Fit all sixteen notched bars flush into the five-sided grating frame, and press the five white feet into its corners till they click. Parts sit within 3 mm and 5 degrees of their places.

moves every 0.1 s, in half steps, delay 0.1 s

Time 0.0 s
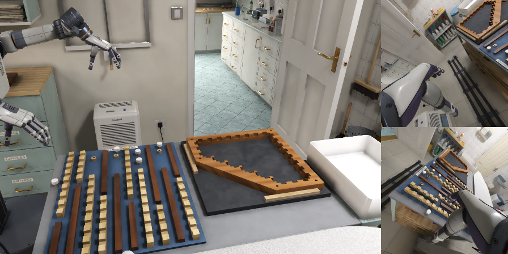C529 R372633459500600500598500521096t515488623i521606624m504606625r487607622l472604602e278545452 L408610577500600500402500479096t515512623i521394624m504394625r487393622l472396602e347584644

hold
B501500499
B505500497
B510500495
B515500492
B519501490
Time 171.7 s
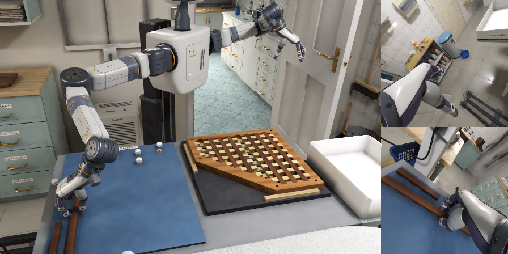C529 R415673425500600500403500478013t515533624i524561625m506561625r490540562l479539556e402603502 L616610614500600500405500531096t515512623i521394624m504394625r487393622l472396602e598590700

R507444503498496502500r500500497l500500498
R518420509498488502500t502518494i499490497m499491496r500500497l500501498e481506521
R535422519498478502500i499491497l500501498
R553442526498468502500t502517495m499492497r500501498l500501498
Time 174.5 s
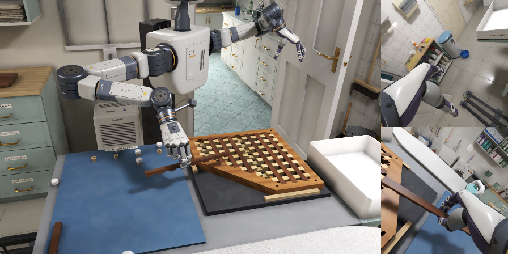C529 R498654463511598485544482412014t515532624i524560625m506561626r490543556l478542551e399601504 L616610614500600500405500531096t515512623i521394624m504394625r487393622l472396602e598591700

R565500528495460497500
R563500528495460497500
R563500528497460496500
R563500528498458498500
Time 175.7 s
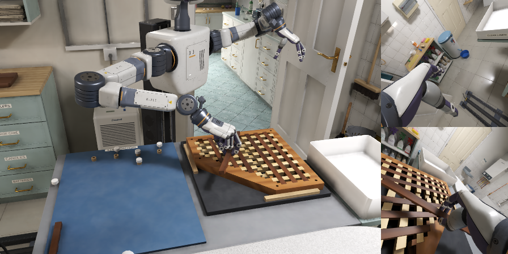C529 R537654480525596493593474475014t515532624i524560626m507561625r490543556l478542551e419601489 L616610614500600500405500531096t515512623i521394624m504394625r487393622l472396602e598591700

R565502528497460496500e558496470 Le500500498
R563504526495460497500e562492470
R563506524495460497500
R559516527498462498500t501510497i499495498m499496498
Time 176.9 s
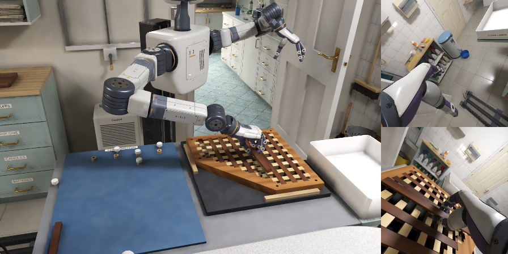C529 R559661490530595503593471523013t515533624i523561626m506561625r490543556l478542551e443603479 L616610614500600500405500531096t515512623i521394624m504394625r487393622l472396602e598591700

R498502498506498499500t501513496i499493498m500494498
R497504496510498498500m500495498
R500508498508498499500t501512496
R502510500
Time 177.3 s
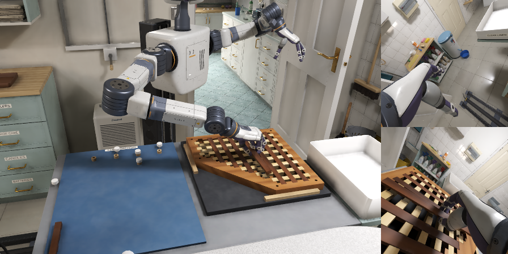C529 R559662490530595508592469522014t515532624i523561626m506561625r490543556l478542551e443604479 L616610614500600500405500531096t515512623i521394624m504394625r487393622l472396602e598591700

R500512500t501511497i499494498
R500508500t501512497
R498506502502500500500t501513496i499493497
R499504506i499493498
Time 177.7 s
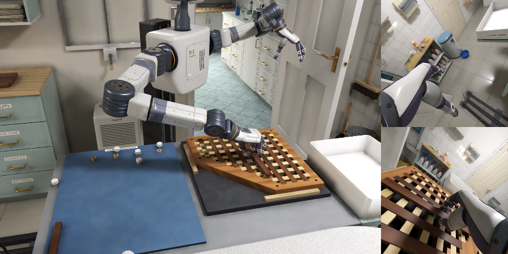C529 R559664490531595508592468522014t515532624i523560625m506561625r490543556l478542551e443605479 L616610614500600500405500531096t515512623i521394624m504394625r487393622l472396602e598591700

R499506504504500501500
R500508500507500503500t502514496i499493498m500494498
R500506498505500507500
R500502498502500510500
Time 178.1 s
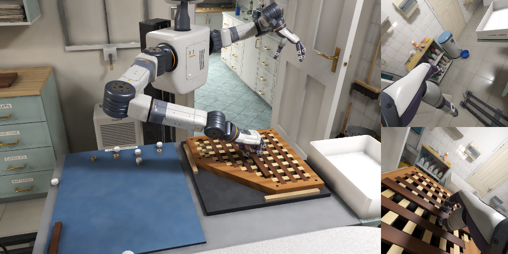C529 R559665491529595511593469521013t515533624i523561626m506561625r490543556l478542551e444606479 L616610614500600500405500531096t515512623i521394624m504394625r487393622l472396602e598591700

R498500498498500512500
R498500498496500515500t501512497m499495498
R500500500495500517500
R502500500495500521500t501511497i499493498e527480494
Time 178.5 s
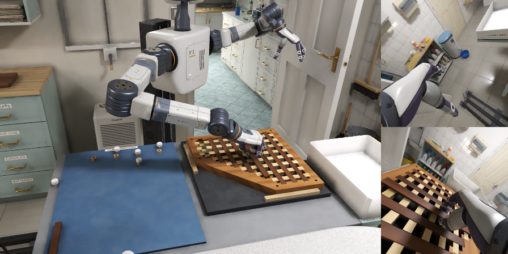C529 R558665491519598510595480522014t515533625i523561626m506561626r490543556l478542551e447604478 L616610614500600500405500531096t515512623i521394624m504394625r487393622l472396602e598591700

R504500501495500521500t501510497m500495498
R506500501495500519500i499494498
R504502499498500512500t501509497m500496499
R502502500
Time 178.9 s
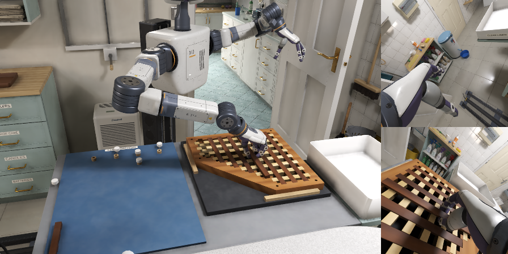C529 R559665491506600507597492522014t515532625i523561626m506561625r490543556l478542551e453600477 L616610614500600500405500531096t515512623i521394624m504394625r487393622l472396602e598591700

Rt501511497
Rt501514496i499493498m500495499
Rt502516495m500494498
Ri499492497
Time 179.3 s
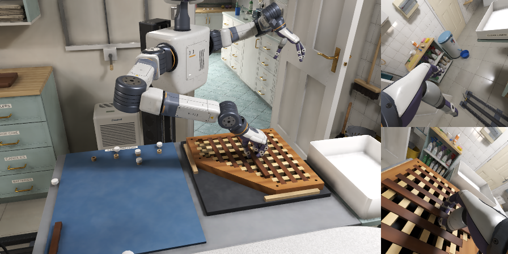C529 R559665491506600507597493522014t515532624i523561626m506561625r490543556l478542551e453600477 L616610614500600500405500531096t515512623i521394624m504394625r487393622l472396602e598591700

R500504502t501515495
R500504502502498502500t501514496m499495498
hold
Rt502516495m500495498
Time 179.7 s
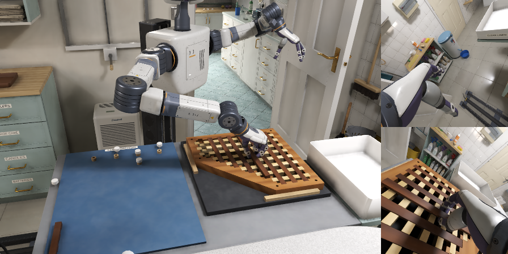C529 R559665491505600507597493523013t515532624i524560625m506560625r490543556l478542551e454600477 L616610614500600500405500531096t515512623i521394624m504394625r487393622l472396602e598591700

R500502500502500500500
Rt502517495
hold
hold
Rt501508498i499496499m500497500
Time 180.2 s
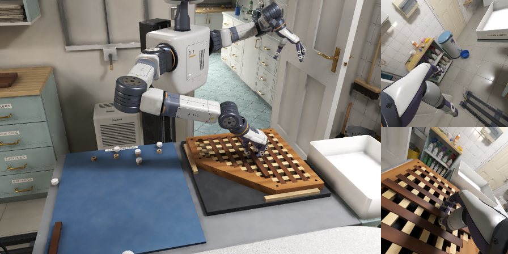C529 R559665491505600508597493523013t515532624i524560625m507561625r490543556l478542551e454601477 L616610614500600500405500531096t515512623i521394624m504394625r487393622l472396602e598591700

Rt500499500i500499500m500499500
Rt500498500i500502500m500502500
Rt500496500i500504500m500505500
Ri500504500
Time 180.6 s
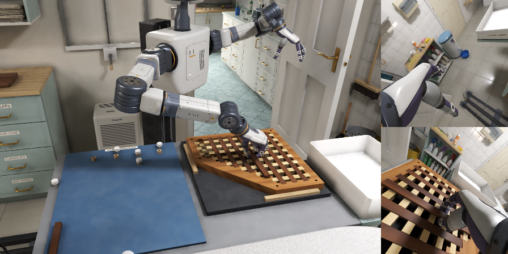C529 R559665491505600508597493523018t515529625i524562625m507561624r490543556l478542551e454601477 L616610614500600500405500531096t515512623i521394624m504394625r487393622l472396602e598591700

hold
Rm500504501
Ri500501500
Rm500503501
R500500500
R496490499500502500500
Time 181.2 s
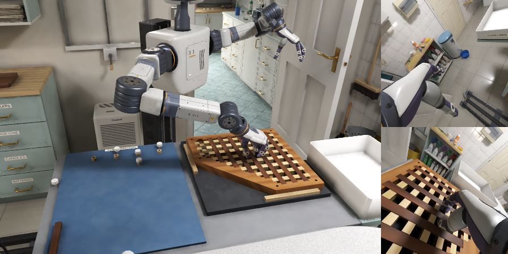C529 R559665491506600508597493523023t515527625i524566626m506565624r490543556l478542551e453601477 L616610614500600500405500531096t515512623i521394624m504394625r487393622l472396602e598591700

R491474495500506500500m500502501
R478462487500514500500m501500500r500499502l500499501
R460466476500524500500m500499500r500500504l500500503
R442478469500534502500r500499504l500499504
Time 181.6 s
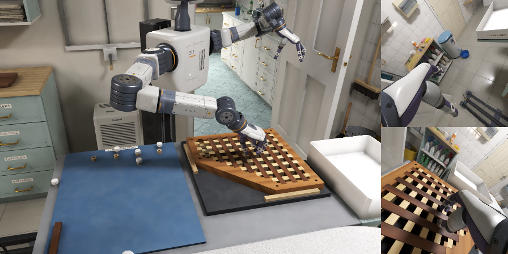C529 R554659488506600508599493513024t515527625i524566626m507567625r490542558l478541552e447599478 L616610614500600500405500531096t515512623i521394624m504394625r487393622l472396602e598591700

R435488464500538502500r500498506l501497504
R435494462500538502500r500498505l501498505
R435498462500540502500r500499504
R433500462500540502500
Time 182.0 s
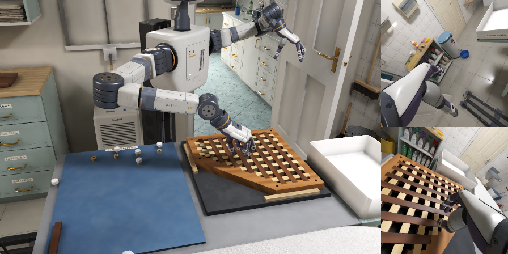C529 R541657480507600506599494486024t515527625i524566626m507566625r490540564l479539558e432599482 L616610614500600500405500531096t515512623i521394624m504394625r487393622l472396602e598591700

R433498462498540502500r500500502l500500502
R433500460498540502500
R433500462500540502500
R433502462500540502500
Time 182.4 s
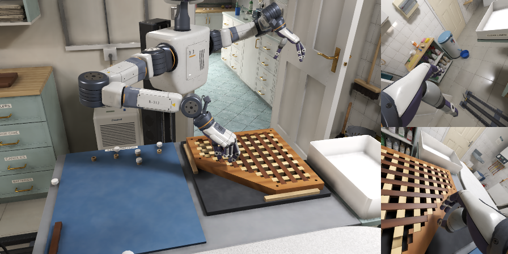C529 R527657472507600504591495458024t515527625i524566626m507566625r490540566l478539560e420601488 L616610614500600500405500531096t515512623i521394624m504394625r487393622l472396602e598591700

R435500464500538502500
R435500462500540502500
R435500462500540502500e459510533
R435500460500540502500e465514532
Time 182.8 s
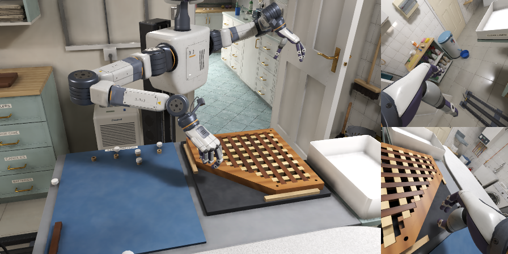C529 R514657464507600502576496435024t515527625i524566626m507566625r490540566l478539560e410602494 L616610614500600500405500531096t515512623i521394624m504394625r487393622l472396602e598591700

R435500462500538502500
R435500462500538502500
R433502462500540502500
R433500462500540502500
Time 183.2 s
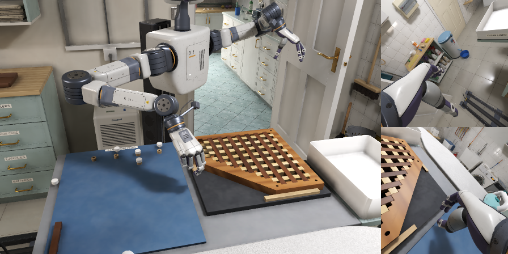C529 R501657456507600501555497416024t515527625i524566626m507566625r490540566l478539560e404604500 L616610614500600500405500531096t515512623i521394624m504394625r487393622l472396602e598591700

R433500462500540502500
R433500462500540502500
R435500460500540502500
R433500460500540502500e486510516
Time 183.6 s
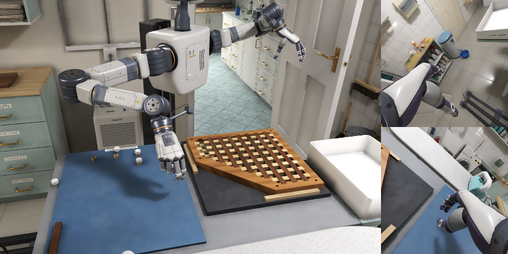C529 R487657448506600499529498404024t515527625i524566626m507566625r490540566l478539560e400604504 L616610614500600500405500531096t515512623i521394624m504394625r487393622l472396602e598591700

R435500462500540502500
R435500462500540502500
R433500462500540502500
R435500462500540502500
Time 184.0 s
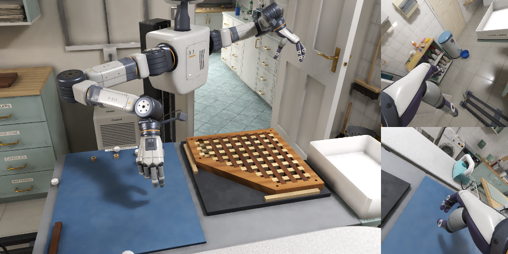C529 R473657440504600498501498400024t515527625i524566626m507566625r490540566l478539560e398605507 L616610614500600500405500531096t515512623i521394624m504394625r487393622l472396602e598591700

R435500462500540502500
R435500460502540502500
R433500460502540502500e500508500
R433500460500540500500e505506495
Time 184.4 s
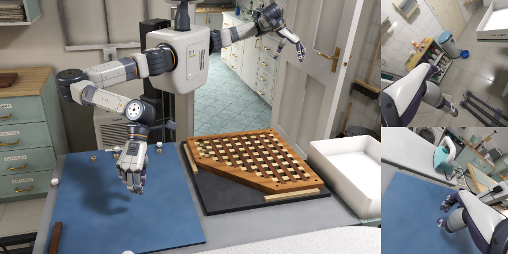C529 R460657432503600499473500404024t515527625i524566626m507566625r490540566l478539560e398605507 L616610614500600500405500531096t515512623i521394624m504394625r487393622l472396602e598591700

R435500462500540500500e507502493
R435500462500540502500
R435500462500540502500
R433502462500540502500
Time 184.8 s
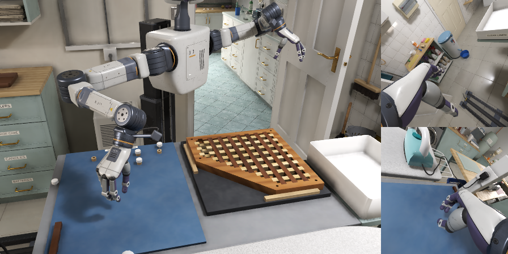C529 R448657425503600498450500413024t515527625i524566626m507566625r490540566l478539560e398606506 L616610614500600500405500531096t515512623i521394624m504394625r487393622l472396602e598591700

R433500462502540502500
R435500462502538502500
R435500460500538502500
R433500460500540502500
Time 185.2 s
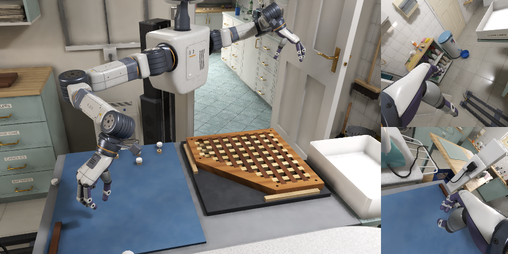C529 R433657416501600499426500433024t515527625i524566626m507566625r490540566l478539560e402604502 L616610614500600500405500531096t515512623i521394624m504394625r487393622l472396602e598591700

R435500462500540502500
R435502462500540502500
R435506462500540502500
R437516461502538500500
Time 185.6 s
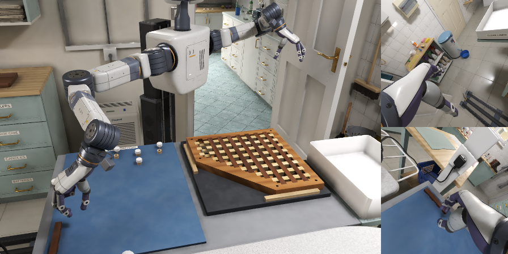C529 R419658408501600499410500457024t515527625i524566626m507566625r490540566l478539560e408602496 L616610614500600500405500531096t515512623i521394624m504394625r487393622l472396602e598591700

R442526465502536502500
R451534471500530502500
R469538481498518502500
R482532491498510500500
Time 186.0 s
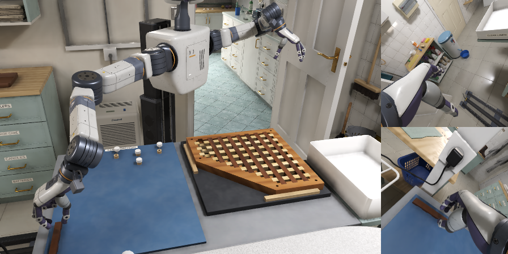C529 R410664402500600500403500476024t515527625i524566626m507566625r490540566l478539560e418601489 L616610614500600500405500531096t515512623i521394624m504394625r487393622l472396602e598591700

hold
hold
hold
R500514502
R501530504500498502500
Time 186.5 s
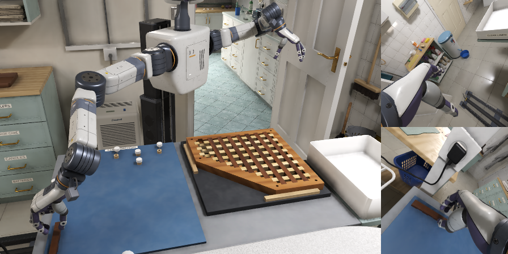C529 R409666402500600500402500478024t515527625i524566626m507566625r490540566l478539560e419601489 L616610614500600500405500531096t515512623i521394624m504394625r487393622l472396602e598591700

R501536504
R500532502t500506500i500494500m500495500
R500520500
R500510500t500506500m500495500
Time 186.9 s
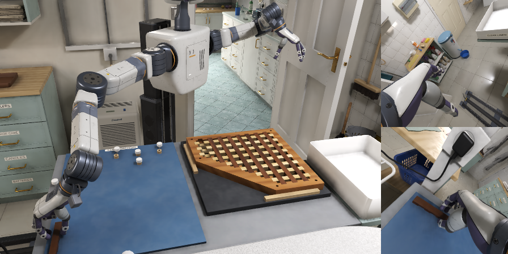C529 R409673403499600500403499477019t515530625i524563626m507564625r490540566l478539560e420602488 L616610614500600500405500531096t515512623i521394624m504394625r487393622l472396602e598591700

Rt500505498i500498499m500499499
Rt501512496i499494498m499496498r500500498l501500498
Rt502517494i498492497m499493497r500500497
Rt502517494i498491497m499492497l501501497
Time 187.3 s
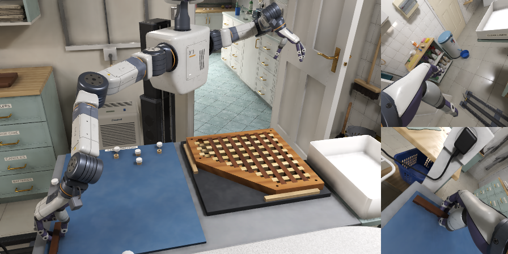C529 R409674403500600500403499477015t515532624i524562626m506562625r490540566l478539560e420602488 L616610614500600500405500531096t515512623i521394624m504394625r487393622l472396602e598591700

Rt502518494i498490497r500500497l501500497
R500488500r500500497
R500468500l500500498
R505444505500496500500r500500497l500500498
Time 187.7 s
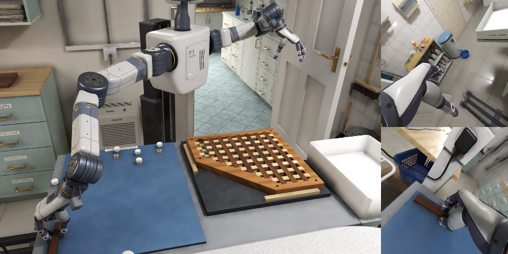C529 R409673403499600500403499477013t515533624i523561626m506561625r490540562l479539556e420602488 L616610614500600500405500531096t515512623i521394624m504394625r487393622l472396602e598591700

R514422514500488500500i499490496m500492496l500500498
R526422526498478500500e447506539
R538442536498468500500r500501497l500501498e441516548
R547464543498462502500
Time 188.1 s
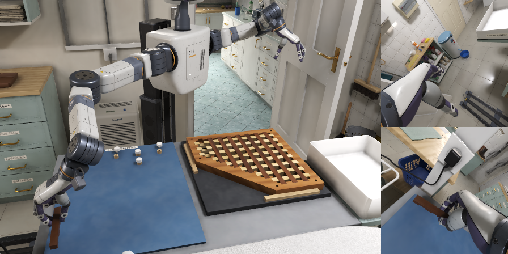C529 R412659405499600500405499470013t515533624i523561625m506561624r490540559l479539554e412602493 L616610614500600500405500531096t515512623i521394624m504394625r487393622l472396602e598591700

R550482545498458502500
R550492545498458502500
R548498545498460502500m500493497r500501499l500501499
R547500543498460500500
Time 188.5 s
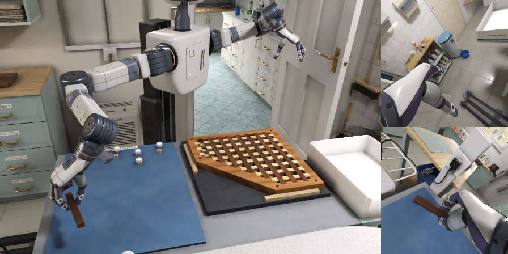C529 R421654414498600497417497444013t515533624i523561625m506561624r490541557l479540552e402605502 L616610614500600500405500531096t515512623i521394624m504394625r487393622l472396602e598591700

R547500543498460500500e469512537
R550500545500458500500r499502499e471512537
R550500547500458502500e475512534
R548500545498460500500
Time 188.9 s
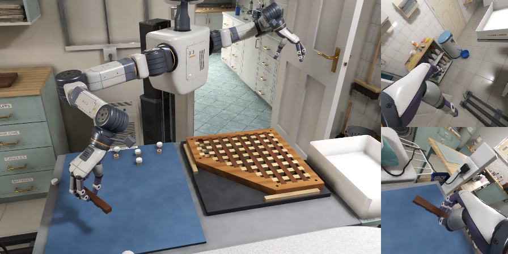C529 R431654423498600495437495423013t515533624i524561625m507561624r490542556l478541551e395607510 L616610614500600500405500531096t515512623i521394624m504394625r487393622l472396602e598591700

R548500545498460500500
R547500543498460500500
R550500545498458500500
R550500545498458500500
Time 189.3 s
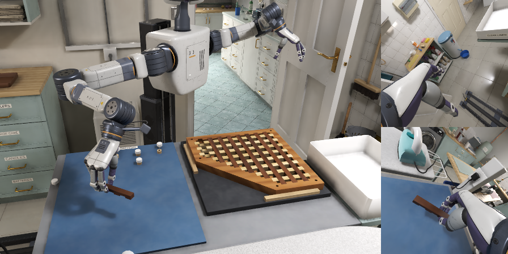C529 R441654432498600493461493408013t515533624i524561625m507561624r490543556l478541551e391608516 L616610614500600500405500531096t515512623i521394624m504394625r487393622l472396602e598591700

R548500545498458500500e483508531
R548500545498460498500e486512529
R547500543498460498500
R548500545498460498500
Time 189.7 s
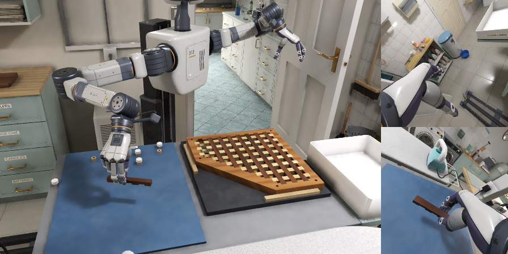C529 R452654443501600491493491401013t515533624i524561625m507561624r490543556l478541551e387609523 L616610614500600500405500531096t515512623i521394624m504394625r487393622l472396602e598591700

R546502545498460500500
R548500545498460500500
R547500543498460498500e494500515
R547500543498458498500e494504515
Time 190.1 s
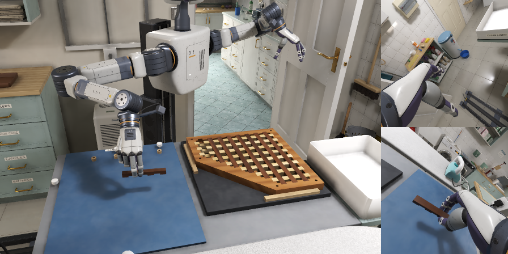C529 R461654451503599490518489402013t515533624i524561625m507561624r490543556l478541551e385608526 L616610614500600500405500531096t515512623i521394624m504394625r487393622l472396602e598591700

R548500545498458498500
R548500545498460498500
R548500545498460498500
R547500543498458498500
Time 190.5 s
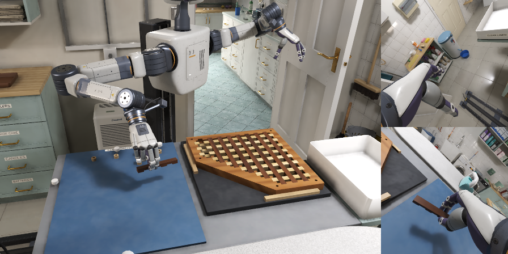C529 R471654460506599489545487412013t515533624i524561625m507561624r490543556l478541551e384607529 L616610614500600500405500531096t515512623i521394624m504394625r487393622l472396602e598591700

R547500543498460498500e501492496
R549500543498460498500e503498491
R547502543498460498500
R547500543498458498500
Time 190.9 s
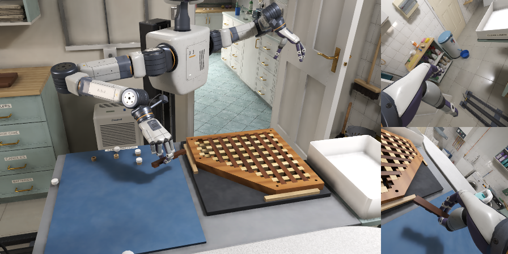C529 R482654470511599490570485431013t515533624i524561625m507561624r490543556l478541551e385605527 L616610614500600500405500531096t515512623i521394624m504394625r487393622l472396602e598591700

R548500545498458498500
R550500545498458498500e508492476
R547500543500460498500e514494471
R547500543500460498500e519496467
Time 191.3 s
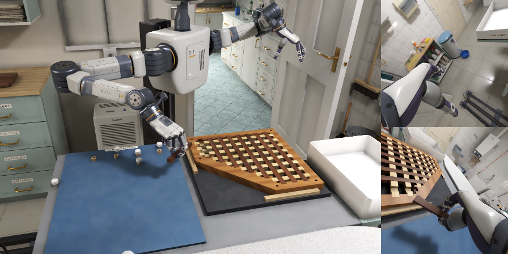C529 R492654479514599491588483455013t515533624i524561625m507561624r490543556l478541551e387603522 L616610614500600500405500531096t515512623i521394624m504394625r487393622l472396602e598591700

R547500543498460498500e521496464
R547500543498460498500e520496462
R547500543498460498500e524500460
R547504543498458498500
